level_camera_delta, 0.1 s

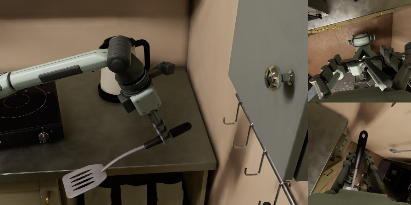R 31 566 711, 38 91 15, 36 1 -93, 23. L -556 477 696, 0 100 0, 100 0 10, 116. Camera 842, 1 56 83, 100 -2 0

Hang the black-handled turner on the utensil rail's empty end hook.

R520496480501513496478 L500500500
